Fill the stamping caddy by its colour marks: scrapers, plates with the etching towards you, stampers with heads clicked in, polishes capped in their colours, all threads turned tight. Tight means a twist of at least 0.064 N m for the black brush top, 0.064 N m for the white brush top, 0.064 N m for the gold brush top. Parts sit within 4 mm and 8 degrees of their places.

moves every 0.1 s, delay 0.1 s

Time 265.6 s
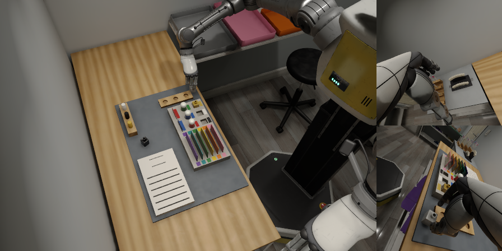C555 R505771502501600497517497401027t514521634i516580636m507547580r489544571e571681547 L554649285500600500582500558104t509510633i525388635m507387635r489387631e646645270

R502511500500501501500i500495500
R501508500t501503500i500494500
R501505500t501503500
Rt500503500i500494500
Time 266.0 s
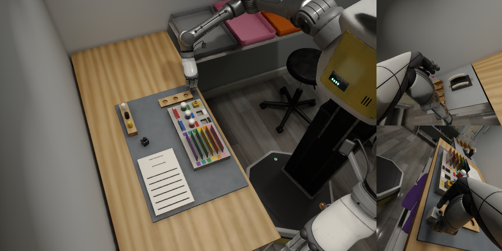C555 R506776503501600497515496401019t514525634i516574636m507547580r489544571e572685546 L554649286500600500582500558104t509510633i525388635m507387635r489387631e646645270

Rt500503500i500494500
Rt500503501i500494500
R501497499t500502500i500496499
R502491497t501509498i502491497m500500498r500500498
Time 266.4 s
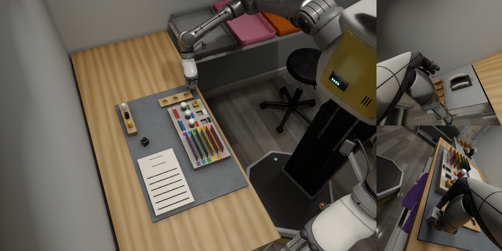C555 R506777502500600497515497401014t515527634i516569636m507547580r489544571e572685546 L554649285500600500582500558104t509510633i525388635m507387635r489387631e646645270

R503482494500499500500t501516495i502485494m500500496r500500497e496487504
R504468486500498500500t502518495i503484495r500500497e496477507
R506459476500497500500t502519495i503483495m500500496r500500497e495472508
R509462464500496500500t502519495m500500497r500500497
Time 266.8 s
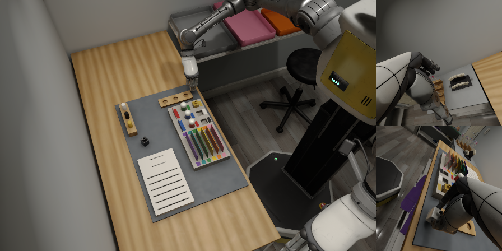C555 R506770500500600497516497401012t515528634i517567635m507547577r489544568e572679548 L554649286500600500582500558104t509510633i525388635m507387635r489387631e646645270

R511472454500494500500t501518495m500500497r500500497
R511485447499493500500t502518495i502483494m500500497r500501497
R511494444499493499500t502518495m500500497r500501497
R511498449499494500500t502518495m500500497r500501497
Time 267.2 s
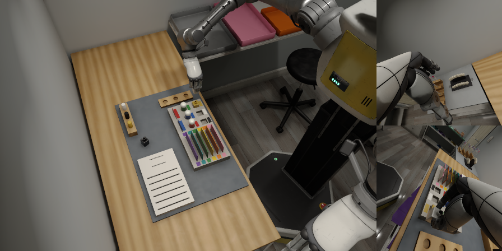C555 R510758481500600497524497403012t515529634i517567636m507547573r489544564e567673548 L554649285500600500582500558104t509510633i525388635m507387635r489387631e646645270

R509499458499495500500t502518495m500500497r500501497
R508500470499496500500t502518495m500501497
R506502481t502518495r500501499
R503510491t502518495m500501499
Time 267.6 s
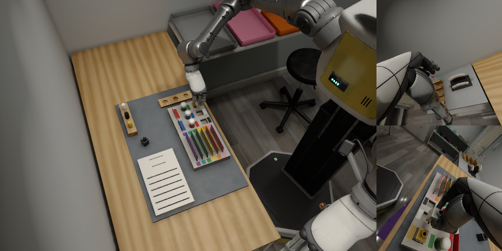C555 R513758463501600497532497405012t515529634i517567636m507547569r489546561e561678543 L554649285500600500582500558104t509510633i525388635m507387635r489387631e646645270

R502517497t502518495
R501517499t502518495
R501512500t502518495
R502506500t502518495
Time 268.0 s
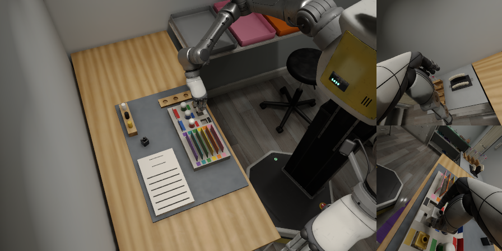C555 R513764460501600497532496405013t515529634i517567636m507548568r489546560e560684541 L554649286500600500582500558104t509510633i525388635m507387635r489387631e646645270

Rt502518495
Rt502518495
Rt502518495
Rt502518495
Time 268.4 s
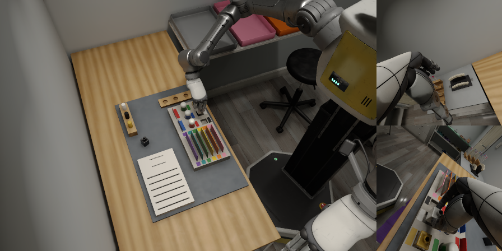C555 R513766460501600497532496405013t515529634i517567636m507548568r489546560e561685540 L554649286500600500582500558104t509510633i525388635m507387635r489387631e646645270

R501501500t502518495
R501503500499501500500
R501505499
R502505499
R502505500
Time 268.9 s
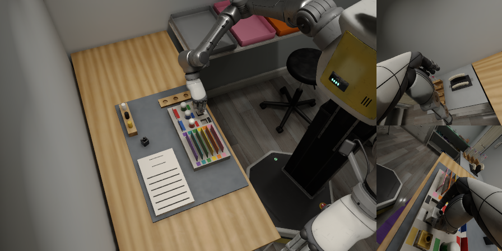C555 R513768460501600496531495405013t515529634i517567636m507548568r489546560e561686540 L554649285500600500582500558104t509510633i525388635m507387635r489387631e646645270

R501505500
R501504500
R501503500
hold
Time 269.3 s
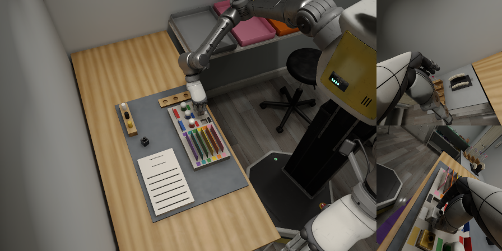C555 R513770460501600496531495405013t515529634i517567636m507548568r489546560e561688539 L554649286500600500582500558104t509510633i525388635m507387635r489387631e646645270

hold
hold
R501502500t501509498i501491498
R501504500t500501500i500499500
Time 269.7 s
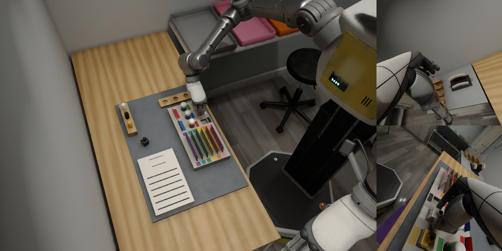C555 R513771460501600496531496405013t515529634i517567636m507548568r489546560e561688539 L554649286500600500582500558104t509510633i525388635m507387635r489387631e646645270

R502504499t500499500i500501500
R502503500
R501502500t500499500i500500499
R501499500i500501500
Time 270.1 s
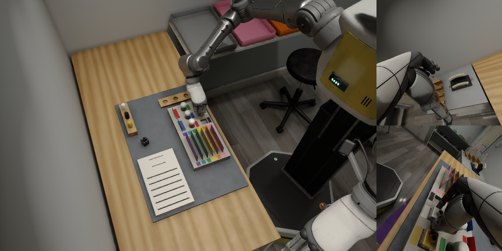C555 R513773460501600496531495405015t515527634i517570636m507548568r489546560e562690538 L554649285500600500582500558104t509510633i525388635m507387635r489387631e646645270

R501495500t499495500i500505500m500500501
R501491500t499492500i500512500m500499506r500498505
R500480500m500498508r500499506e494485504
R499470498500501500500t500497500i500506500m499499508r500499506e494480506
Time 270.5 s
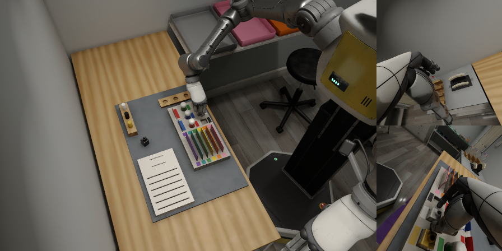C555 R513771460501600496531495405025t514521634i517578636m507547572r489545563e561689539 L554649286500600500582500558104t509510633i525388635m507387635r489387631e646645270

R492469494500505500500m499500506r500499506
R483476489500510500500t500501500
R472487482500516500500m500500502r500499503
R461495476500521500500m500500501
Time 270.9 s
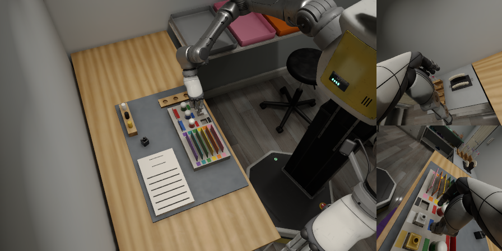C555 R508760457501600496521496402028t514520634i517581636m506547579r489544570e559682540 L554649286500600500582500558104t509510633i525388635m507387635r489387631e646645270

R452499470500525500500r500500501
R447499467500529501500
R445499465500530501500
R445499465500530501500
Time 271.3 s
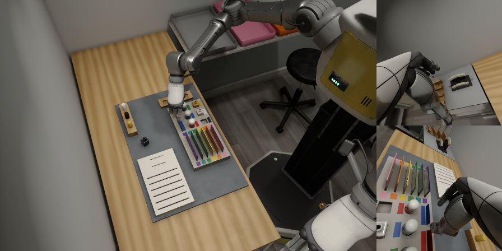C555 R486760445501600496483496402027t514520634i517581636m507547580r489544571e551689532 L554649285500600500582500558104t509510633i525388635m507387635r489387631e646645270

R445499465500531502500
R446499466500530502500
R452500469501526502500
R460503474501522502500
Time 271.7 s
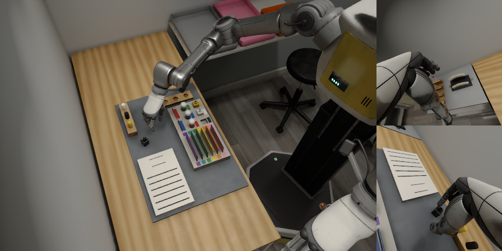C555 R462759431499600496444497418027t514520634i517581636m507547580r489544571e543701514 L554649285500600500582500558104t509510633i525388635m507387635r489387631e646645270

R472509481500517502500
R482515488500511502500
R492519494501506501500
R498519498
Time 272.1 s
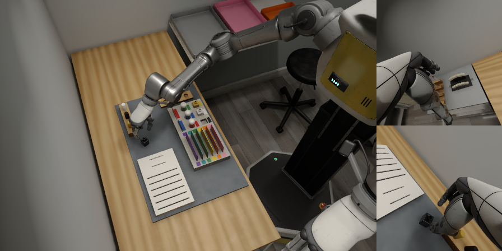C555 R450764424498600497427497432027t514520634i517581636m507547580r489544571e538709499 L554649285500600500582500558104t509510633i525388635m507387635r489387631e646645270

R501516501
R502510501500500501500
hold
hold
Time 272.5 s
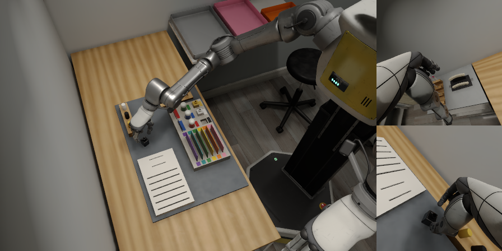C555 R450770424498600498427497432027t514520634i517581636m507547580r489544571e539711496 L554649285500600500582500558104t509510633i525388635m507387635r489387631e646645270

hold
R501505500t501504500i500495500
R500511499500501500500t501505500i500494500
R500514499t501505500i500494500
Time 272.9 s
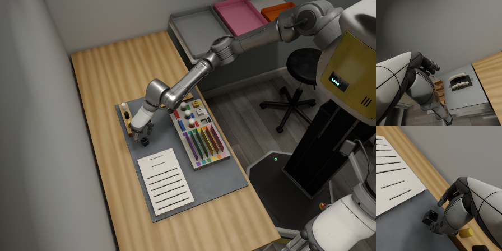C555 R450772424498600498426497432024t514522634i517579636m507547580r489544571e540712495 L554649285500600500582500558104t509510633i525388635m507387635r489387631e646645270

R501513500t501504500i500494500
R501509501t501504500i500494500
R501505500t501504500i500494500
Rt501504500i500493499
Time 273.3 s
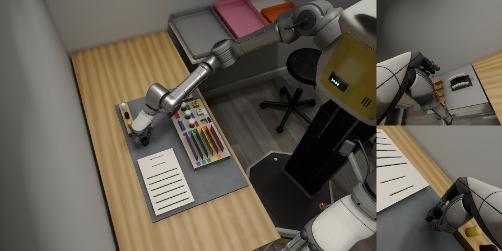C555 R450777424498600498426497433015t515527634i517571636m507547580r489544571e540714493 L554649285500600500582500558104t509510633i525388635m507387635r489387631e646645270

Rt500499500i500493500
Rt500505499i500493498r500500499
Rt501513497i502487496m500500497r500500497
R503495501t502520495i503484494
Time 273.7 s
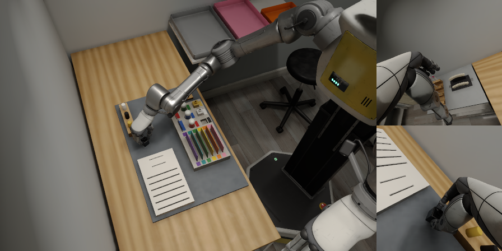C555 R450777423498600498426497433014t515527634i517567636m507547580r489544571e540714492 L554649285500600500582500558104t509510633i525388635m507387635r489387631e646645270

R505489502500499500500t502519495m500500496r500500497
R512479505500494500500t502520494i502483494m500500497r500500497
R523470509500489500500t502519495m500500497r500500497
R537463514500482500500t502518495m500500497r500500497
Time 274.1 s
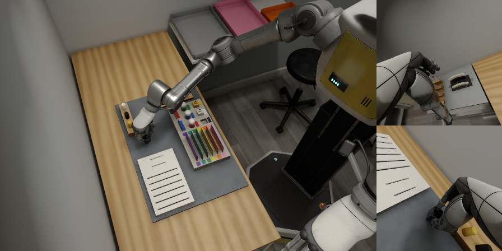C555 R453772425498600498430497429012t515529634i517567636m507547575r489544567e541712496 L554649285500600500582500558104t509510633i525388635m507387635r489387631e646645270

R548462519500476500500t502518495m500500497r500501497
R557469522500472499500t502518495m500500497r500501497e509465550
R562478524499469499500t502518495m500500497r500501497
R564488524499468498500t502518495m500500497
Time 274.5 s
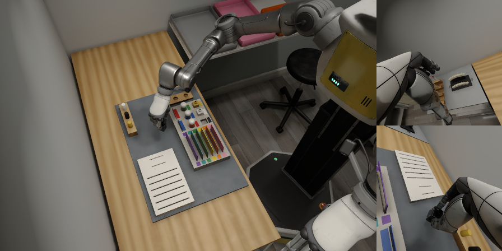C555 R474758432497600498459497409012t515529634i517567635m507547571r489545563e545701517 L554649286500600500582500558104t509510633i525388635m507387635r489387631e646645270

R564495524500468498500t501518495m500501497r500501498
R563498523500468498500t501518495
R561498523500469498500t501518495r500502499
R553499520500473499500t501518495m500501499
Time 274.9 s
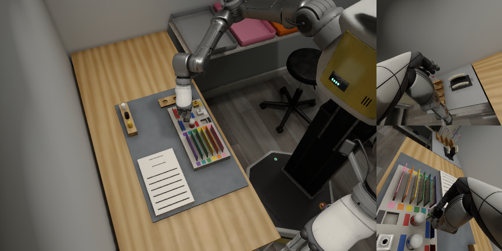C555 R500756442499600497504497400012t515529634i517567635m507548568r489546560e551686533 L554649285500600500582500558104t509510633i525388635m507387635r489387631e646645270

R544500516500478499500t501518495
R530502510500485498500t501518495
R518506506500492498500t501518495
R508515503500496499500t501518495
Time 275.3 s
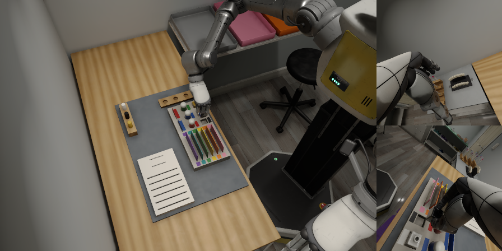C555 R516757448500600497531497405013t515529634i516567635m507549567r489547560e554679539 L554649286500600500582500558104t509510633i525388635m507387635r489387631e646645270

R503522501t501518495
R501520500t501518495
R502513500t501518495
R502506500t501518495
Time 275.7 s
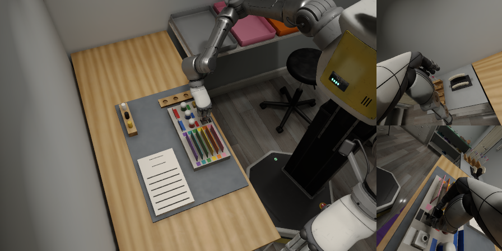C555 R517766448501600496533496406013t515529634i516567635m507549567r489547560e555684537 L554649285500600500582500558104t509510633i525388635m507387635r489387631e646645270

R502501500t501518495
Rt501518495
Rt501518495
R501499500500500499500t501518495
R501501500500497496500t500518495
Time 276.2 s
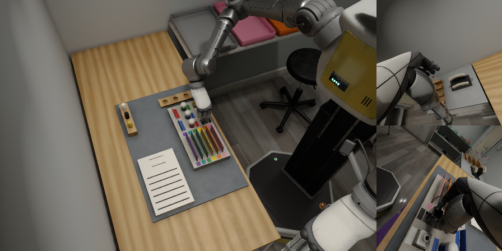C555 R517767448501600497533496406013t515529634i516567635m507549567r489547560e556685537 L554649285500600500582500558104t509510633i525388635m507387635r489387631e646645270

R501502500499494493500t500518495
R500503500t500518495
R501504500500499498500t500518495
R502505500t500518495
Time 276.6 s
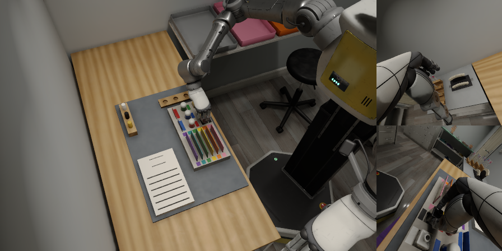C555 R517768448508600496537493408013t515529634i516567635m507549567r489547560e553687534 L554649285500600500582500558104t509510633i525388635m507387635r489387631e646645270

R502504500t500518495
R502504500t500518495
R501503500t500518495
R501502500t500518495
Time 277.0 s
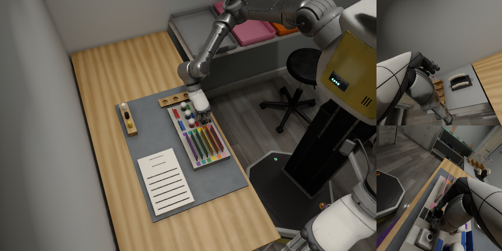C555 R518770448509600496537493407013t515529634i516567635m507549567r489547560e553689533 L554649286500600500582500558104t509510633i525388635m507387635r489387631e646645270

Rt500518495
Rt500518495
Rt500518495
Rt500518495
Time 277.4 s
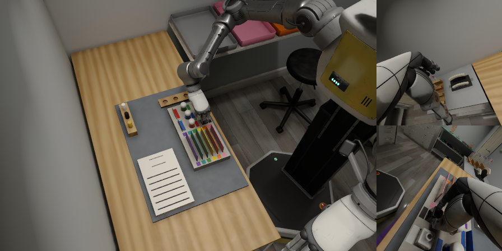C555 R517770448509600496537493407013t515529634i516567635m507549567r489547560e553689533 L554649285500600500582500558104t509510633i525388635m507387635r489387631e646645270

R502498501t500518495
R502495501t500518495
R502492500t500518495
R501489500t500518495
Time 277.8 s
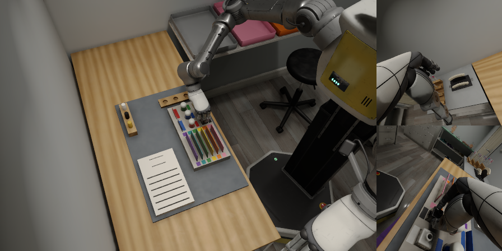C555 R518770448509600496537493407013t515529634i516567635m507549567r489547560e553688534 L554649285500600500582500558104t509510633i525388635m507387635r489387631e646645270

R501488500t500518495
R502489500t499518495
R502495500t499518495
R501501500t499518495
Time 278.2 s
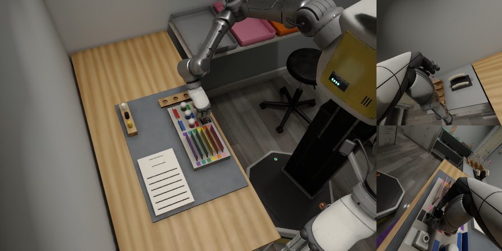C555 R518766448509600496537493407013t515529634i516567635m507549567r489547560e553686535 L554649285500600500582500558104t509510633i525388635m507387635r489387631e646645270

Rt499518495
Rt499519495
Rt499519495
Rt499518495
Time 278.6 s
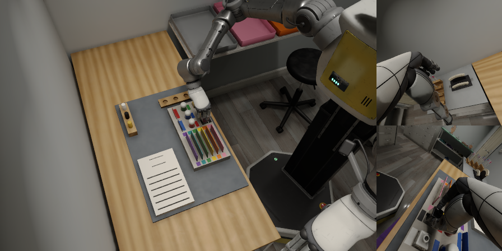C555 R518766448509600496537493407013t515529634i516567635m507549567r489547560e553686535 L554649285500600500582500558104t509510633i525388635m507387635r489387631e646645270

R502499500500500501500t499519495
R503501500498501505500t499519495
R504503501496502509500t499519495
R503504501497502507500t499519495
R503505501t499519495
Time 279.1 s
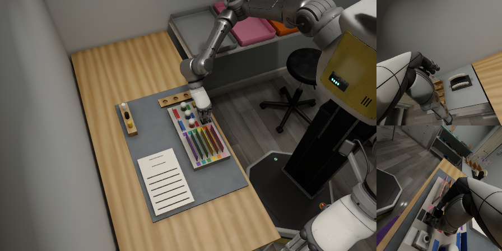C555 R518767448502600493536493407013t515529634i516567635m507549567r489547560e556686537 L554649285500600500582500558104t509510633i525388635m507387635r489387631e646645270

R501506500t499519495
R500506499t499519495
R501505499t499519495
R502503500t499519495
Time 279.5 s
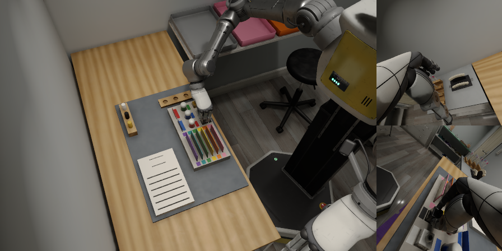C555 R518770448500600492536493407013t515529634i516567635m507549567r489547560e557688537 L554649285500600500582500558104t509510633i525388635m507387635r489387631e646645270

Rt499519495
Rt499519495
R501499500t499519495
Rt498519495
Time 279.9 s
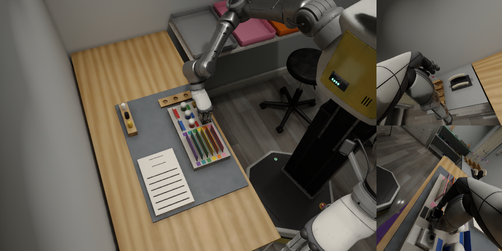C555 R518771448500600492536493407013t515529634i517567635m507549567r489547560e557688536 L554649286500600500582500558104t509510633i525388635m507387635r489387631e646645270

R501500500t498514496i502487496
R501502500t500505499i501496499
R501504500t500499500i500501500
R501504500
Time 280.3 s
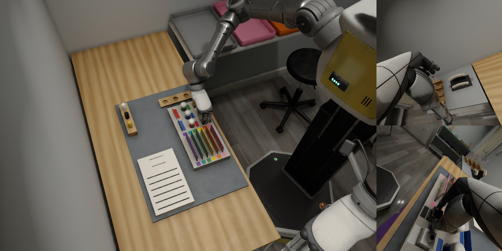C555 R518772448500600492536493407014t515528634i517567635m507549567r489547560e557689536 L554649285500600500582500558104t509510633i525388635m507387635r489387631e646645270

R502503500t500499500
Ri500501500
Rt500497500i500503500
R501495500t499494500i500509500m500499503r500499503
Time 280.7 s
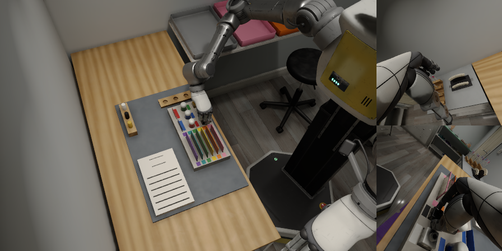C555 R518773448500600492536493407016t515526634i516569636m507549567r489547560e558690536 L554649285500600500582500558104t509510633i525388635m507387635r489387631e646645270

R501491500t499492500i500511500m500499505r500497507
R501485500m500499506r500497507
R501478500t500498500m500500507r500498507
R500471500t500501500m500500506
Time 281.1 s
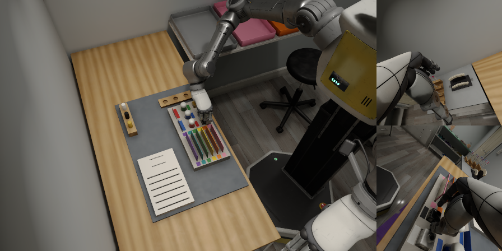C555 R518770448500600492536493407028t513519634i516580636m507548572r489544566e557688537 L554649285500600500582500558104t509510633i525388635m507387635r489387631e646645270

R498467499m500499506r500500503
R491473498
R484482498m500500502r500500501
R484494499
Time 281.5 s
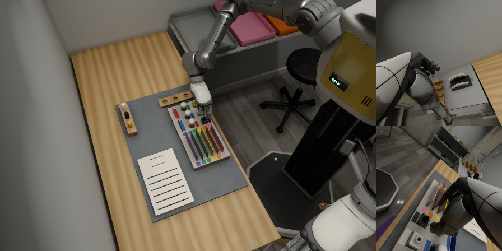C555 R516758448499600493536493407028t514520634i516581636m507547580r489544571e555680539 L554649286500600500582500558104t509510633i525388635m507387635r489387631e646645270

R488501499
R494502499
hold
R502499500
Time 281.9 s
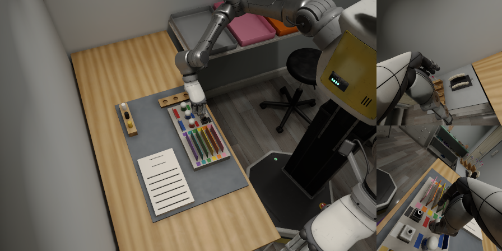C555 R510757448500600492536493407028t514520634i517581636m507547580r489544571e552681537 L554649285500600500582500558104t509510633i525388635m507387635r489387631e646645270

hold
hold
Rt499497501i500505501m500500505
Rt498488501i503515501m499504523
